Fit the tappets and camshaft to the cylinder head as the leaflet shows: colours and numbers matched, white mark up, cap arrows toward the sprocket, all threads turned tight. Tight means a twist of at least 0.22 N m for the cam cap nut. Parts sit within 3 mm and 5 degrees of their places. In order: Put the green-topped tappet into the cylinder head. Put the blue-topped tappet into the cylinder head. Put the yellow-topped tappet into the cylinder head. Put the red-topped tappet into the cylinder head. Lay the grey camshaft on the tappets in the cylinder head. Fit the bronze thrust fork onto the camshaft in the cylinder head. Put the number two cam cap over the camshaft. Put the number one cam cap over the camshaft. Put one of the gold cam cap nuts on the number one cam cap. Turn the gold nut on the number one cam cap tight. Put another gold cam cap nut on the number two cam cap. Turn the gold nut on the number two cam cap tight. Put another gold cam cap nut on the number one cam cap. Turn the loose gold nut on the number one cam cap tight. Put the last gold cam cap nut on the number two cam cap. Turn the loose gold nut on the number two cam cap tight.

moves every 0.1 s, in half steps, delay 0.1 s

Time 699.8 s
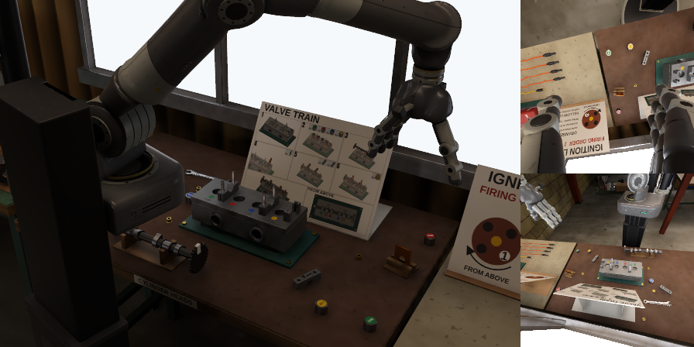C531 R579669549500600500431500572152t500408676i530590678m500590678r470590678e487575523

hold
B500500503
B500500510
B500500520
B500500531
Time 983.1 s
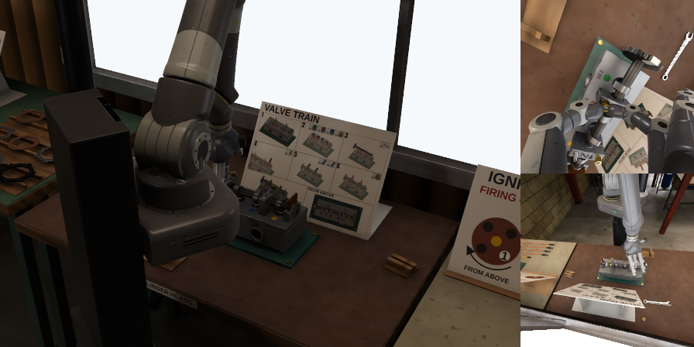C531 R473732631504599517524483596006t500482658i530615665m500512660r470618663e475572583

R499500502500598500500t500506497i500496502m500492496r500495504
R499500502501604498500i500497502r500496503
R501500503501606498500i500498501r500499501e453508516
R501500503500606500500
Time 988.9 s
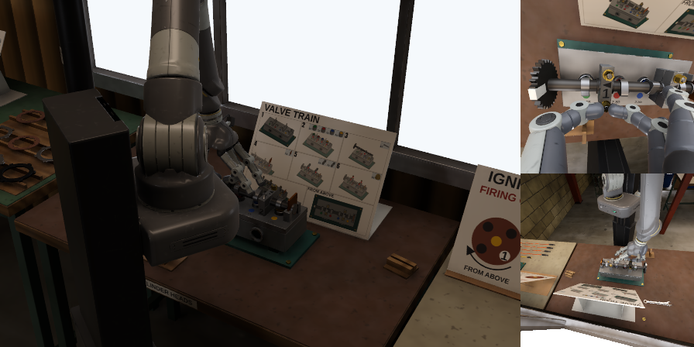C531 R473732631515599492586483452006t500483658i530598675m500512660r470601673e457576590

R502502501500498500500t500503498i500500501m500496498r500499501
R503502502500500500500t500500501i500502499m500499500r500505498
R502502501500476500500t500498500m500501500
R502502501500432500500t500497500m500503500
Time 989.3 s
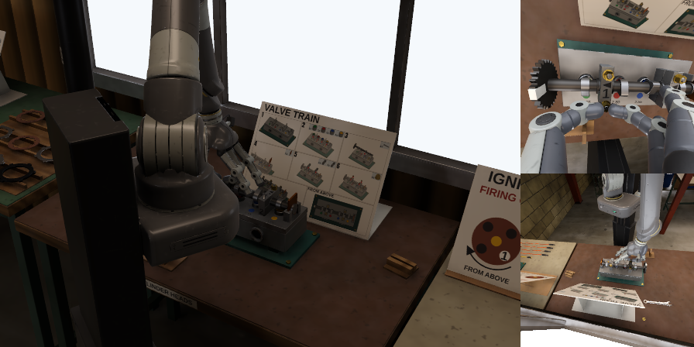C531 R473732631515599492587483453006t500482658i530597675m500512660r470600674e457576590

R500502500500400500500t500496500m500504500r500501499
R501500498500388500500t500496500m500504500e523486484
R501500498500386500500i500502499m500503500r500502499
R500500500500386500500t500501500i500513493m500502500r500512493
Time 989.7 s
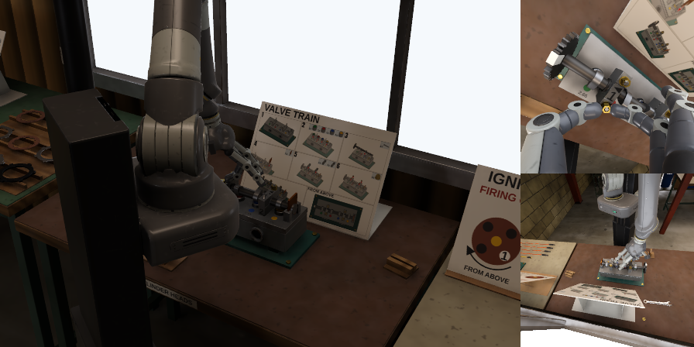C531 R473732631516598506592483536015t500478658i530599674m500516660r470602673e461574587

R498500499500388500500t500501500i500519488r500515490
R499500497500390500500i500519487m500501500r500515489
R501500498502398501500i500513490r500512491
R503500499501412503500i500508494r500508494
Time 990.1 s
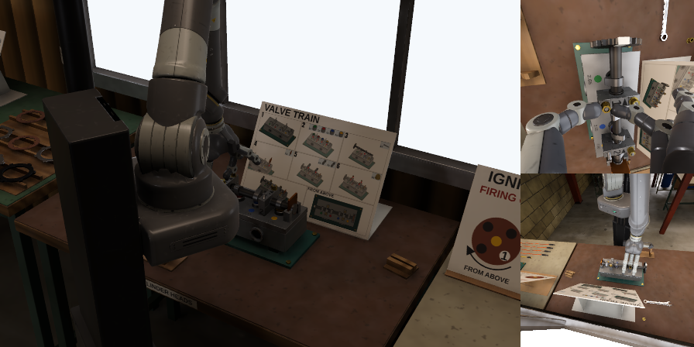C531 R473732631506598517534482592015t500479658i530619661m500518660r470620661e471572584

R503500499499420502500i500505496r500504496
R503500499500444500500
R500500500502478501500i500502499r500501499
R497500501r500503497
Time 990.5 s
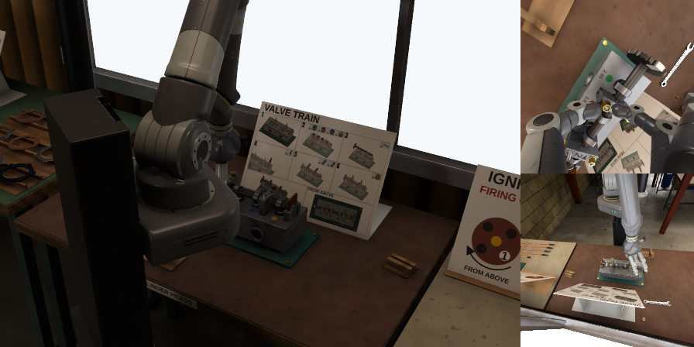C531 R473732631499598518494482598015t500479658i530624657m500518660r470620661e484573581

Rr500503497
Rt500501500m500499500r500504496
R501500498500506500500t500505500m500495500
R500500500498512499500
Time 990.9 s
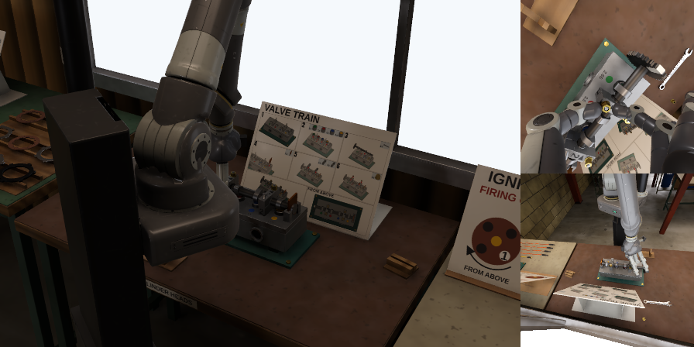C531 R473732631499598518495482598015t500480658i530625657m500517660r470620662e483573581

R499498502498510499500t500505500m500495500
R501498503500502500500t500499500m500495500
Rt500501498i500499501m500498499r500504496
R499500502500500500500t500504497i500496503m500496497r500502499
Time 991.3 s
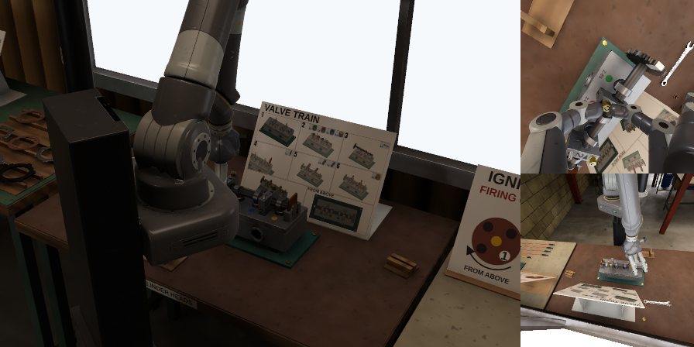C531 R473732631500598517499483598008t500481659i530625657m500512660r470620661e483573581

R500502500500506500500t500507496i500493506m500494496r500497502
R500500500500512500500i500493506r500494505
R500500500500532500500i500492506m500493497r500492506e477498506
R500500500500560500500i500492506r500492506
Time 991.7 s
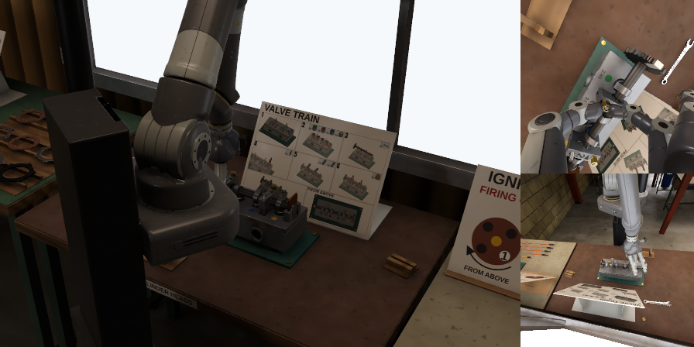C531 R473732631501599517507483598008t500481658i530618663m500512659r470617664e480573582

R502500501500580500500i500492506r500493505
R501500503500594500500i500492505
R501500503500602500500i500492505r500501499
R502500501501604498500
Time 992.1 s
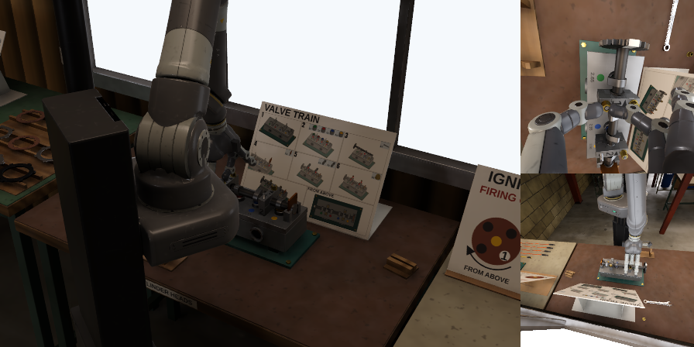C531 R473732631511599513565483574008t500481658i530608670m500512659r470606671e467573585

R502500501501604498500i500493504r500502499
R502500501500604500500
R502502501500604500500t500507497m500493497
R502502501498604499500i500497501
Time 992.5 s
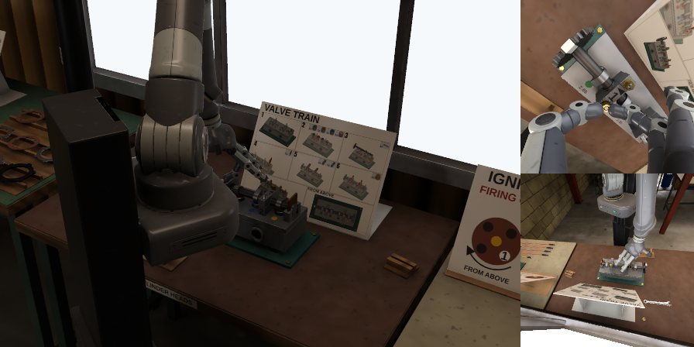C531 R473732631517599501598483505006t500482658i530601674m500512660r470606672e459575589

R502500501498594499500e494514515
R503502502500556500500i500497501
R504502501i500496501m500492496
hold
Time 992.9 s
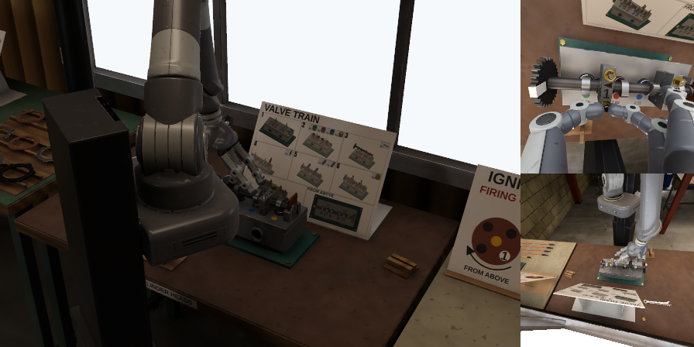C531 R473732631515599492586483453006t500483658i530597675m500512660r470606671e458577590

hold
R500500500500500500500
hold
hold
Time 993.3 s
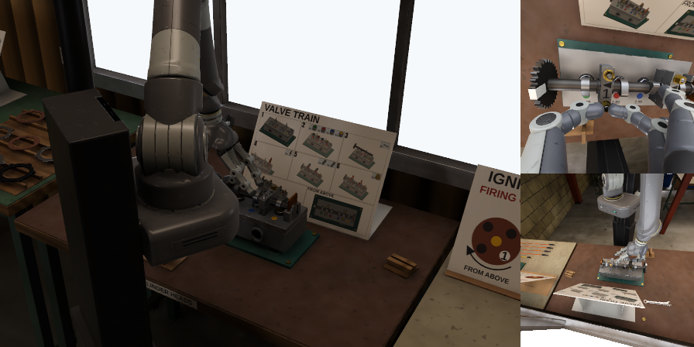C531 R473732631515598492586483452006t500483658i530594676m500512660r470606671e458576590

hold
R503502499500500500500t500505497m500493496
R504502501500494500500t500502499m500497499r500501500
R504502501500456500500t500499500m500501500
R502502501500412500500t500498500m500502500
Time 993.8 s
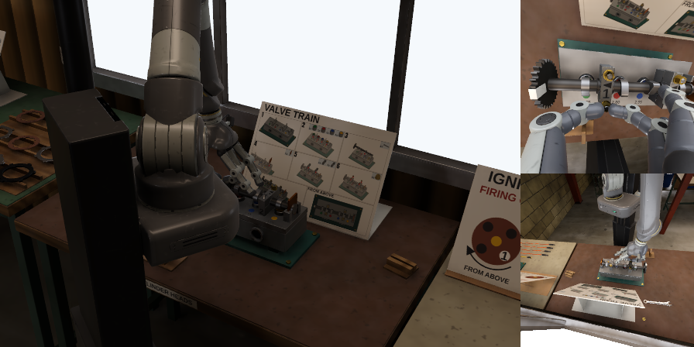C531 R473732631516598493589483458006t500483658i530594676m500512660r470606671e458576590

R501502498500390500500t500497500m500504500r500500501
R502502497500386500500t500496500m500504500r500500501
R501500498500388500500i500502499m500504500r500501500
R501500498500388500500t500497500
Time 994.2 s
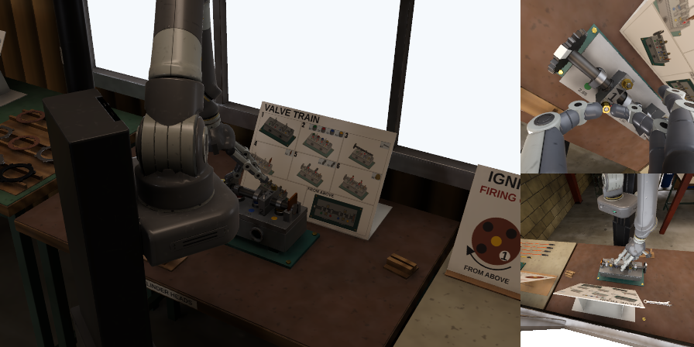C531 R473732631516598506592483536013t500479658i530594676m500516660r470606672e462573587

R501500498500388500500t500501500i500511495m500502500r500507495
R498500499500392500500t500501500i500515492r500511492
R500500500499402502500i500521488r500509493
R502500501501414503500t500501500i500518488e596508480
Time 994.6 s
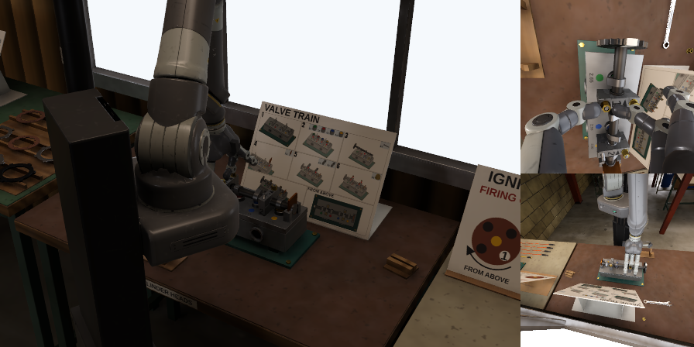C531 R473732631505599516526483595016t500479658i530610668m500518660r470615666e474572584

R503500499501430503500i500513490r500507494
R501500498500462500500i500506494r500509493
R500500500500490500500i500505496
R497500501
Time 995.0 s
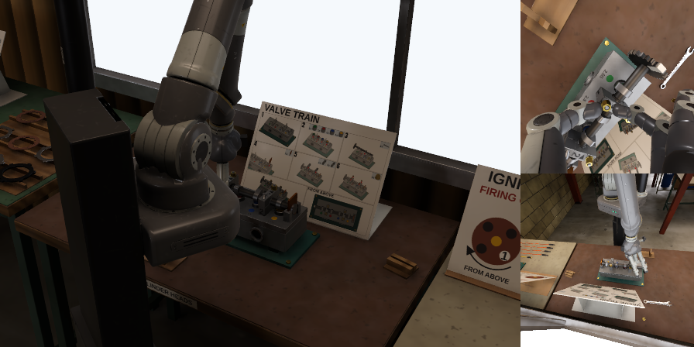C531 R473732631499598517493483598015t500479658i530619662m500518660r470624658e485574581

Rr500501499
Rt500505500m500495500
R500500500500504500500i500503497
R499500502500506500500t500505500m500495500
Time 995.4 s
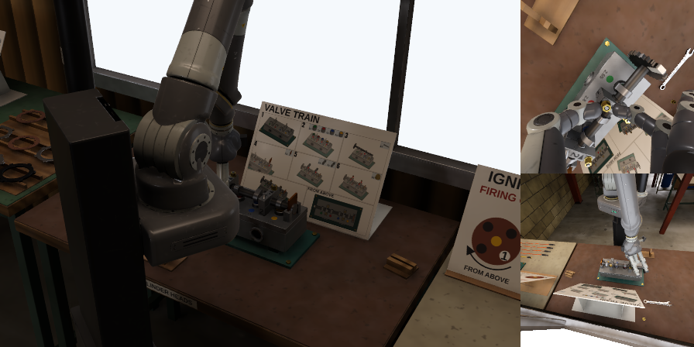C531 R473732631499598517494483598012t500481658i530622659m500516660r470623659e485574581

R499500502500500500500t500499500m500495500
Rm500495500
Rt500501499i500503498m500498499
R500500500500504500500t500504498i500500499m500497497r500499501
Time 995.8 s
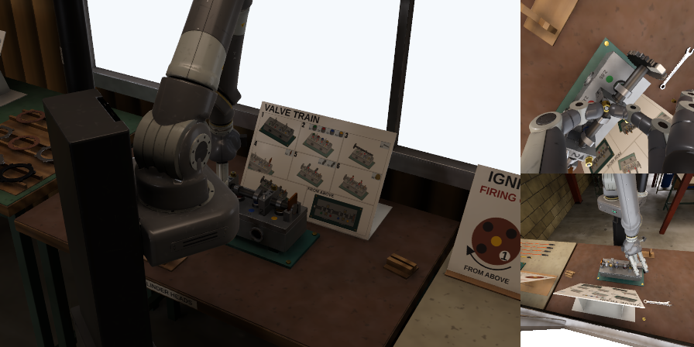C531 R473732632499598517495483598007t500481658i530622659m500512661r470623659e485574581

R501500498500508500500i500497502r500497503
R500500500500520500500t500505498i500493506m500496498r500495504
R500500500500550500500i500493505m500495498r500495504
R500500500500574500500t500505498i500492506m500494498r500495504
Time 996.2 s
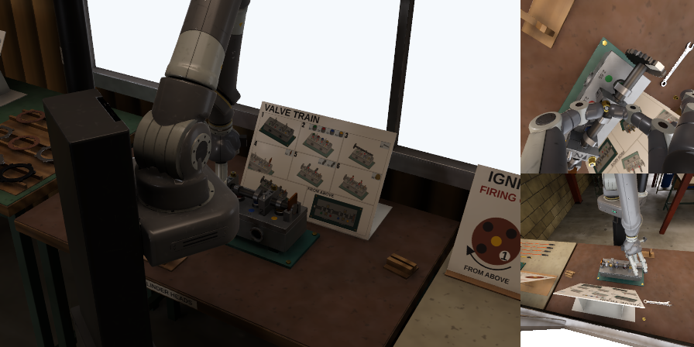C531 R473732631501599517508483598006t500482658i530618662m500512660r470619662e479573582

R500500500500588500500i500492505m500493497r500493505
R502500501500598500500t500506497i500492505r500493505e438502516
R502502501500606500500i500492505m500492496r500493505
R502502501498608499500i500492505r500492505
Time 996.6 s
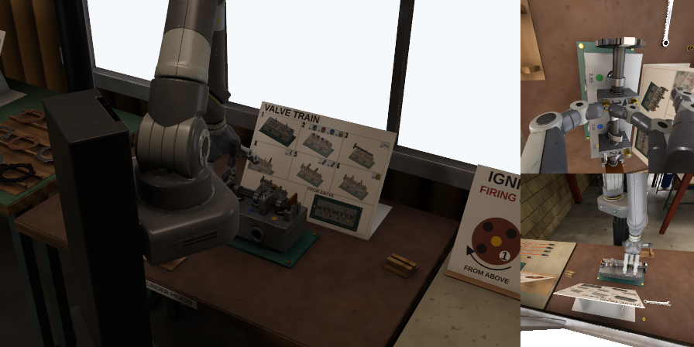C531 R473732631511599512569483570006t500483658i530608669m500512660r470611668e465573586

R502502501498606499500i500492505
R502502501501606498500i500491504r500495503
R502502501501606498500i500494503r500495503e482514516
R503502502500608500500i500495502
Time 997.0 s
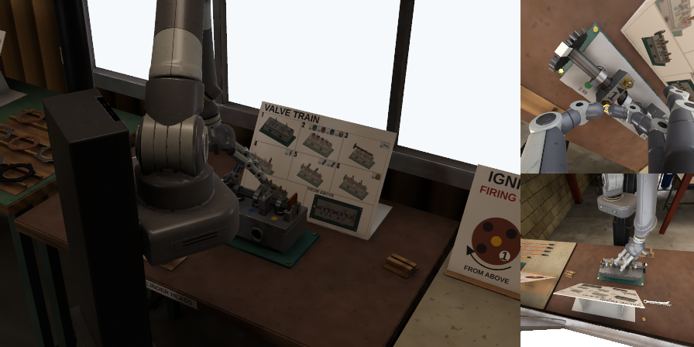C531 R473732631517599498598483486006t500483658i530597675m500512660r470604673e459575589

R503502502500580500500
R503500502500534500500
hold
hold
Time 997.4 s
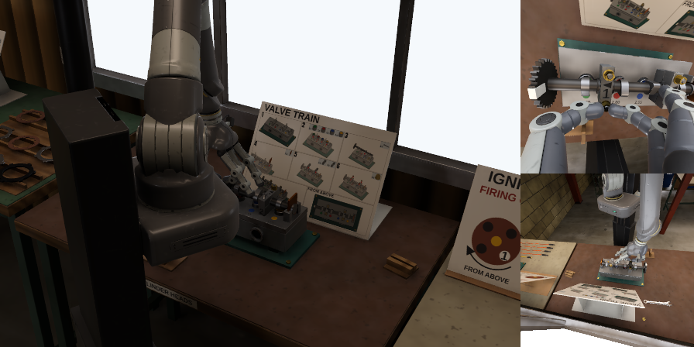C531 R473732631515599492586483452006t500483658i530595676m500512660r470601674e458576590

R500500500500500500500
hold
hold
hold
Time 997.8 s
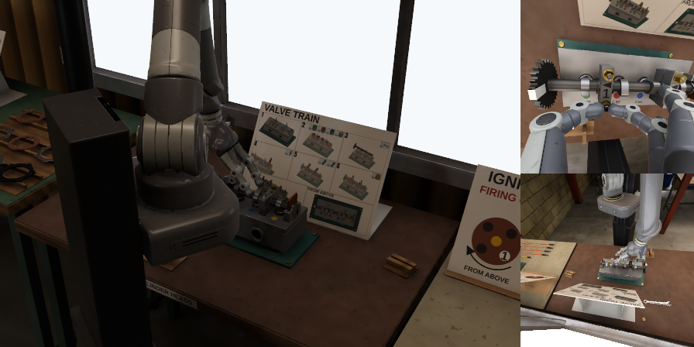C531 R473732631515599492586483452006t500483658i530595676m500512660r470601674e458576590

R503500499t500505497m500493497
R504502501500494500500t500502499m500497499
R503502499500456500500t500499500m500501500
R502502501500412500500t500498500m500502500
R503502499500392500500t500496500m500504500
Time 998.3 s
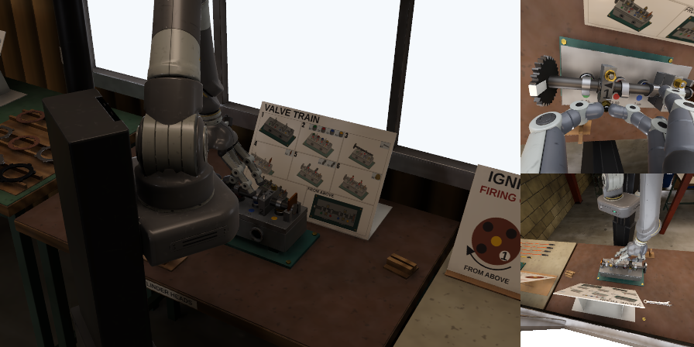C531 R473732631516599496595483473007t500482658i530595676m500512660r470601674e459575589

R501502498500388500500t500496500m500504500
R499500497500388500500
R499500497500388500500t500497501
R501500498500388500500t500500501i500512494m500502500r500510494
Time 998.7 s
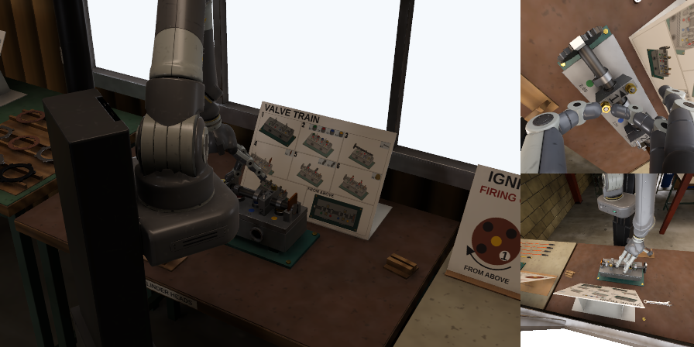C531 R473732631514599509582483555015t500478658i530595676m500516660r470601674e464573586

R501500498500390500500t500501500i500520489r500514491
R501500498502404501500i500520488r500513491
R502500501501418503500i500516489r500511492
R500500500499430502500i500511491r500511491e596512480
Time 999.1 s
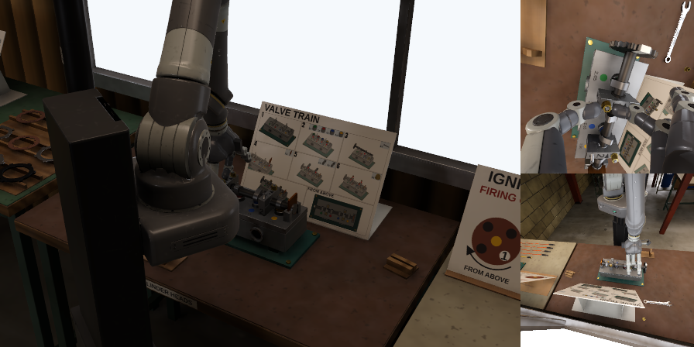C531 R473732631502598517512483598016t500479658i530616664m500518660r470615665e478573583

R502500501500460500500t500501500i500508494
Rr500505496
Rr500505496
Ri500501499r500504497
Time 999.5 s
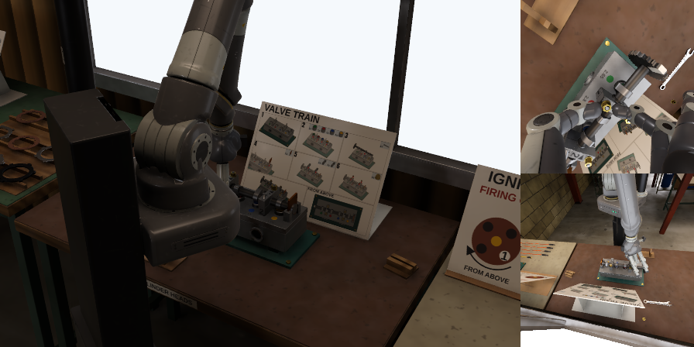C531 R473732631499598517494483598015t500480658i530624658m500518660r470622659e485574581

R503500499499500502500t500505500m500495500
R503498499499494502500
R502498501500492500500t500505500m500495500
R501498503502498501500t500499499m500495500
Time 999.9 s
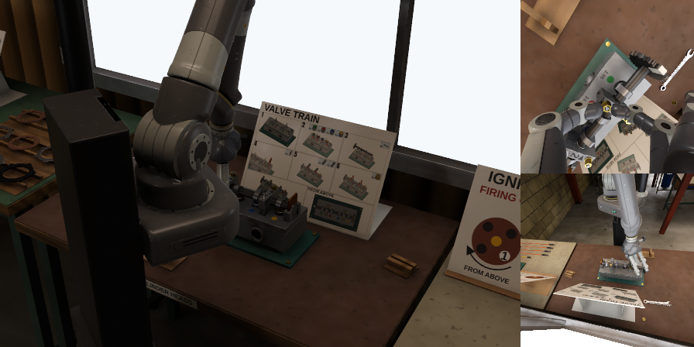C531 R473732631498599517491483598009t500482659i530625657m500514660r470625657e488574580

R501500503500504500500t500501498m500498499
R501500503500506500500t500504497i500496503m500496497r500496503
R500500500500506500500t500507497i500493506m500494496r500493506
R500500500500508500500t500507496i500493506m500493496r500493506
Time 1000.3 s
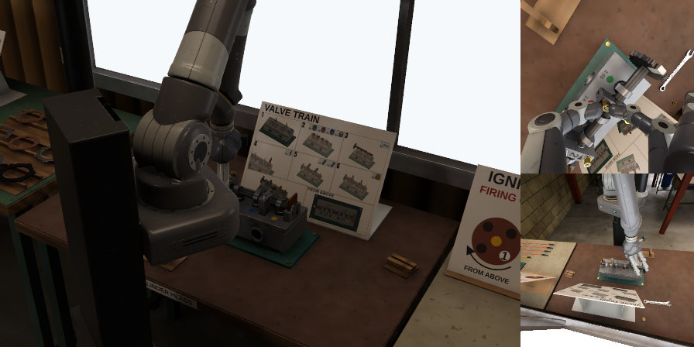C531 R473732631498599517494483598008t500481659i530621660m500513660r470621659e487574581

R499500502500518500500t500507496i500492506r500492506
R499500502500546500500i500492506m500492496r500492506
R500500500500572500500t500506497i500492506m500492496r500492506
R500500500500588500500i500492505r500492505
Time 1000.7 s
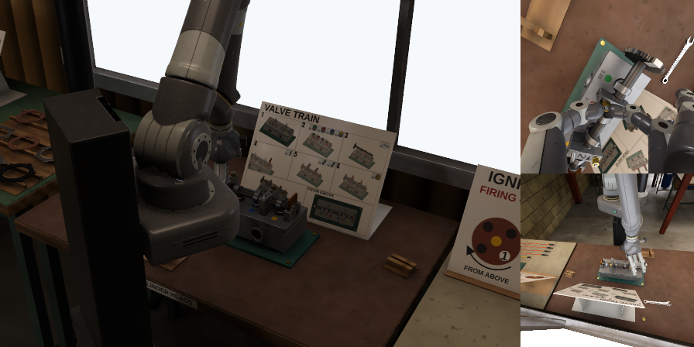C531 R473732631502599517519483597006t500483658i530613666m500512659r470613666e477573583

R502500501498600499500i500492505r500492505
R502500501499606497500i500492505r500492505e438504516
R502500501499608497500i500492505r500492505
R502500501500608500500i500493504r500492504
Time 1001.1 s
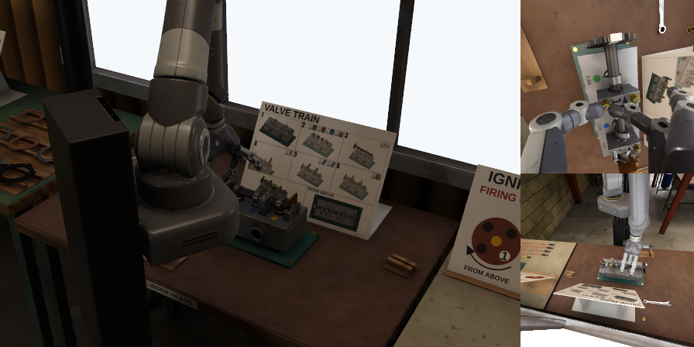C531 R473732631515599508586483548006t500483658i530603673m500512660r470603673e464573586

R502502501500608500500
R503502502500608500500
R503500502498608499500r500497501
R503500502498584499500
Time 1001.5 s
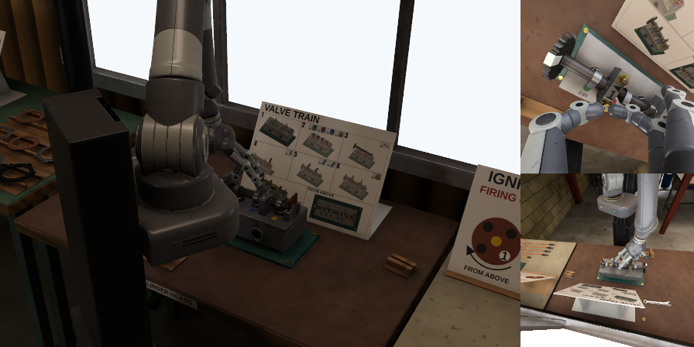C531 R473732631516599494594483469006t500482658i530598675m500512660r470596675e459576590

R504502501500540500500
hold
hold
R500500500500500500500
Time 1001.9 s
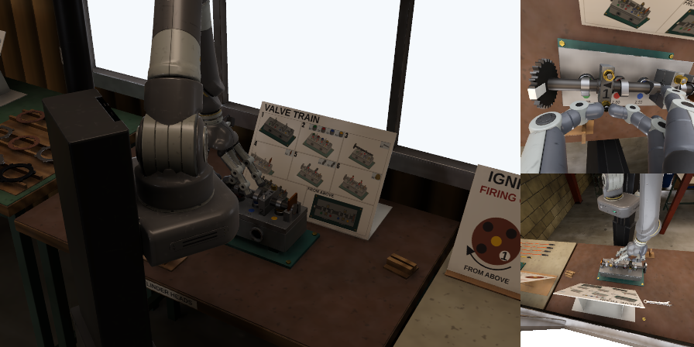C531 R473732631514599492586483453006t500483658i530598675m500512660r470595676e458577590

hold
hold
hold
R503500499t500505497i500499500m500493496
R504502501500494500500t500502499m500497498
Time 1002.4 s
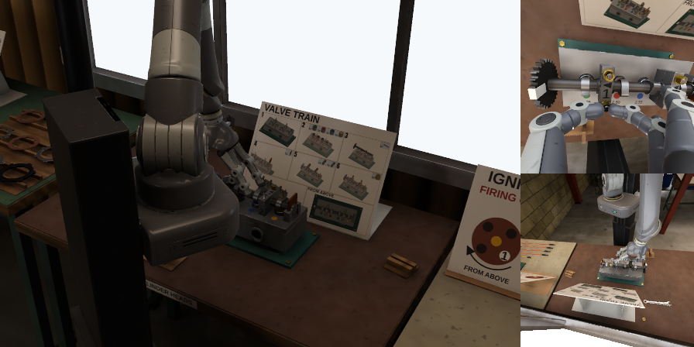C531 R473732631514599492586483453006t500483658i530598675m500512660r470595676e458576590

R504502501500456500500t500499500i500501500m500501500
R503502499500412500500t500498500i500501500m500502500
R501502498501392498500t500497500m500504500
R501500496501388498500t500496500m500504500
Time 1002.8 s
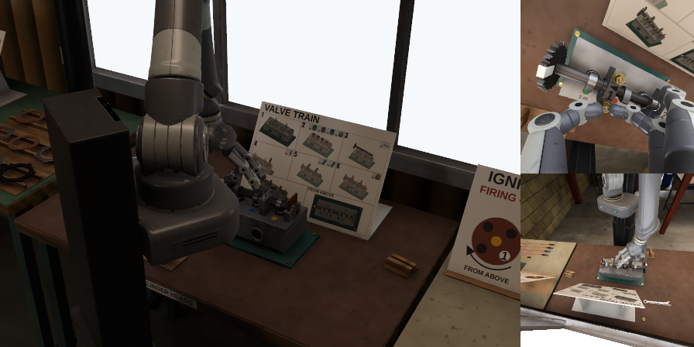C531 R473732631517599503597483515011t500480658i530599675m500514660r470595676e459575588

R501500496500388500500
R501500498500388500500t500499500i500507496m500503500r500508496
R500500500500388500500t500501500i500514491r500516491
R500500500500390500500i500515490r500517491
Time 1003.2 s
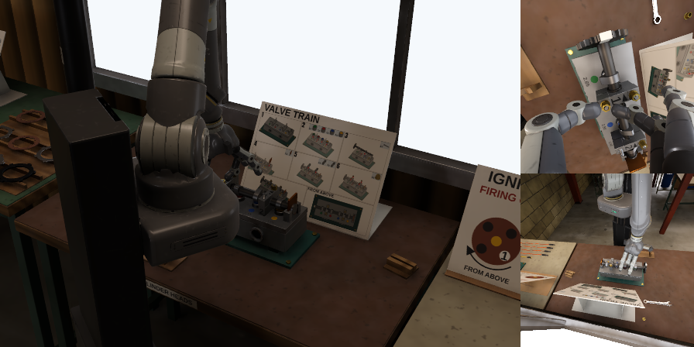C531 R473732631511598514560483578016t500478658i530604672m500517660r470602673e466572585

R501500498501404503500i500515489r500516490
R503500499501418503500i500513490r500513490
R503500499500430500500i500510493r500511491e586510481
R500500500500460500500i500506495
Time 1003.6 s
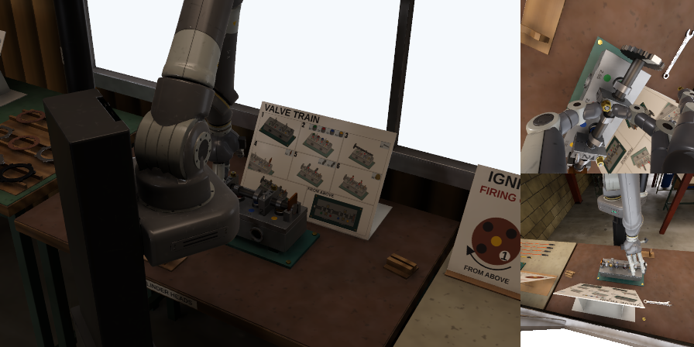C531 R473732631500598517499483598015t500479658i530621659m500518660r470620661e483573581

Ri500503498
Rr500502498
Ri500501499
R501500498500500500500t500505500m500495500
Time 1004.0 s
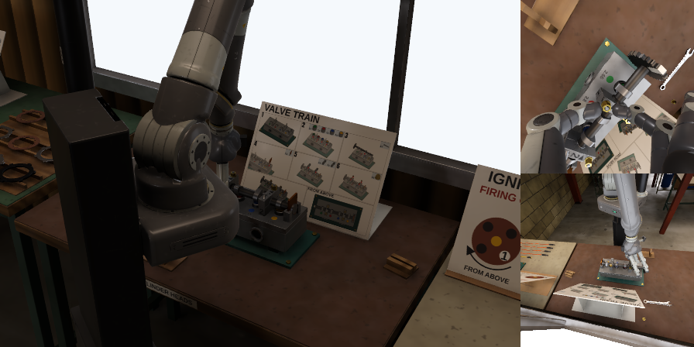C531 R473732631499598517494483598015t500479658i530624657m500518660r470624657e486574581

R500500500500496500500
R499500502500494500500t500505500m500495500
R499500502t500504500m500495500
R499500502500504500500t500499500m500499500
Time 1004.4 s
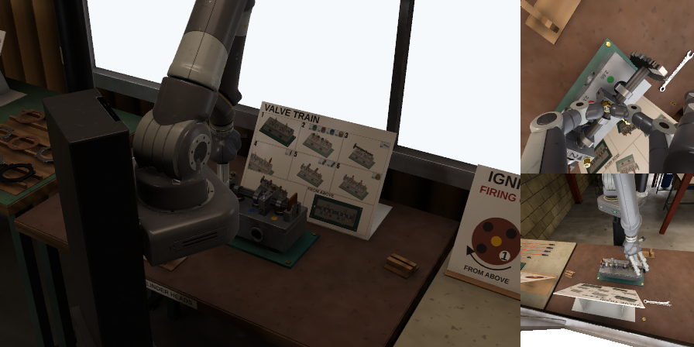C531 R473732631498599517491483598007t500483658i530625657m500513660r470624657e487574581

R499500502500506500500t500501498i500498501m500497498r500499502
R499500502500506500500t500502498i500494505m500496497r500497503
R500500500500508500500t500504498i500494505m500495498r500494505
R500500500500518500500i500495504r500493506
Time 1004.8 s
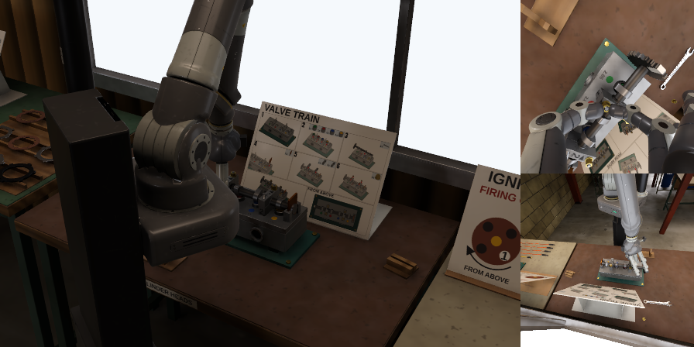C531 R473732631499599517496483598006t500483658i530620661m500512659r470622659e485574581

R500500500500546500500i500493505m500495498r500492506
R500500500500572500500t500505497i500492506m500494497r500492506
R500500500500588500500t500506497i500493505m500493497r500492506
R502500501500598500500i500492505m500492496r500492505
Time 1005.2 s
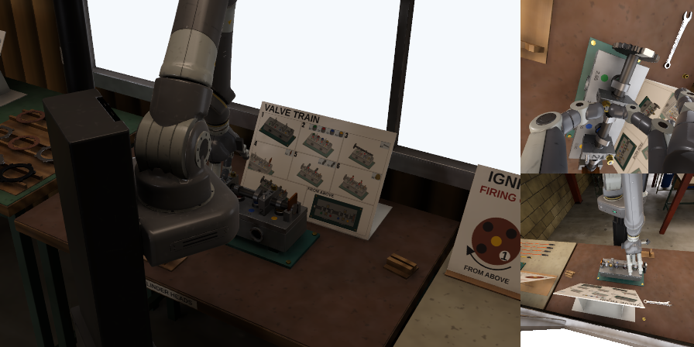C531 R473732631507599516543483588006t500483658i530612667m500512660r470613666e472572584

R502500501500606500500i500492505r500492505
R502500501498608499500i500492505r500492505
R502502501498608499500i500492504r500492505
R502502501500608500500i500492504r500492504e477512516
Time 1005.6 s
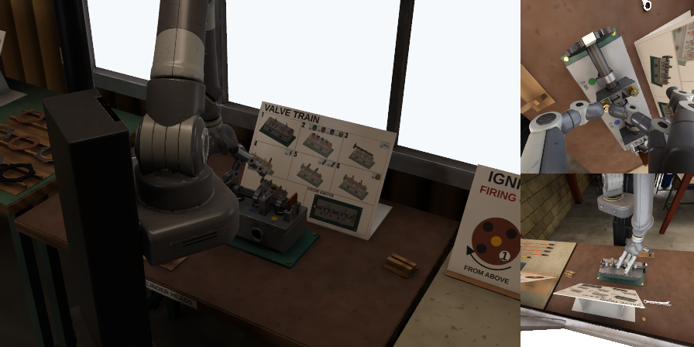C531 R473732631516599505594483528006t500483658i530603672m500512660r470603673e461574587

R503502499500606500500i500493504
R503500499498606499500
R503502499498582499500i500497502r500497501
R503502499500540500500
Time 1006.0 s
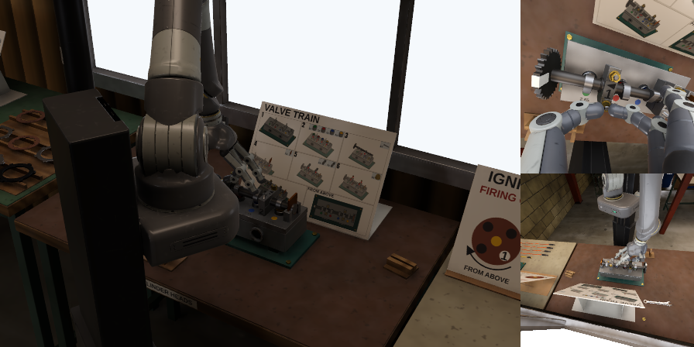C531 R473732631515599492588483457006t500483658i530596676m500512660r470597675e458577590

hold
hold
R500500500500500500500
hold
